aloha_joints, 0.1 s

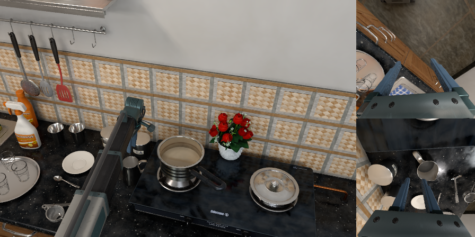R joints 39 151 169 8 -88 -75, 642 -599 982, 11 9 -99, -60 80 0, 32. L joints 5 140 161 0 -90 0, 752 229 979, 0 0 -100, -8 100 0, 80. Torso joints 729. Camera -390 -239 2014, 67 -39 -63, -50 -87 0
[0.085, 0.140, 0.161, -0.001, -1.565, -0.003, 1.00, 0.673, 0.151, 0.169, 0.141, -1.536, -1.317, 0.40, 0.729]

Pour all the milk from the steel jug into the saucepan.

[0.085, 0.140, 0.161, -0.001, -1.565, -0.003, 1.00, 0.650, 0.151, 0.169, 0.030, -1.560, -1.241, 0.40, 0.729]
